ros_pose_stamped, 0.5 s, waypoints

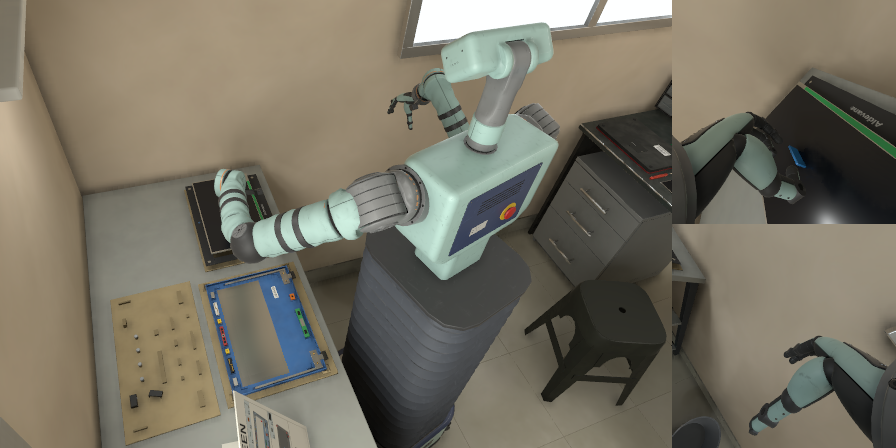R 467 -277 1061, 0 0 -100, 100 0 0, 81, tips 13 -10 103, 18 89 104, 3 90 105. L 550 306 900, 1 0 -100, -97 22 -1, 23, tips 13 -15 90, 14 -64 91, 5 -37 63. Base. Camera -448 761 2005, 51 -45 -73, -59 -80 9
right_pose: {position: {x: 0.4673, y: -0.2774, z: 1.0613}, orientation: {x: -0.707, y: -0.707, z: 0.001, w: 0.001}}
right_gripper: {position: 0.0806}
right_thumb: {thumb_x: 0.0126, thumb_y: -0.0103, thumb_z: 0.1033}
right_index: {index_x: 0.0178, index_y: 0.0890, index_z: 0.1043}
right_middle: {middle_x: 0.0034, middle_y: 0.0896, middle_z: 0.1053}
left_pose: {position: {x: 0.5495, y: 0.3060, z: 0.8997}, orientation: {x: -0.623, y: 0.782, z: -0.002, w: 0.002}}
left_gripper: {position: 0.0227}
left_thumb: {thumb_x: 0.0131, thumb_y: -0.0149, thumb_z: 0.0904}
left_index: {index_x: 0.0136, index_y: -0.0639, index_z: 0.0914}
left_middle: {middle_x: 0.0050, middle_y: -0.0365, middle_z: 0.0627}
base: {forward: 0.0000, left: 0.0000, turn_left: 0.000}

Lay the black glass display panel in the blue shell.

right_pose: {position: {x: 0.4673, y: -0.2776, z: 1.0612}, orientation: {x: -0.707, y: -0.707, z: 0.000, w: 0.001}}
left_pose: {position: {x: 0.5563, y: 0.3044, z: 0.8784}, orientation: {x: -0.608, y: 0.794, z: -0.001, w: 0.002}}
left_gripper: {position: 0.0172}
left_thumb: {thumb_x: 0.0141, thumb_y: -0.0189, thumb_z: 0.0904}
left_index: {index_x: 0.0146, index_y: -0.0589, index_z: 0.0914}
left_middle: {middle_x: 0.0050, middle_y: -0.0365, middle_z: 0.0628}
base: {forward: 0.0000, left: 0.0001, turn_left: 0.000}
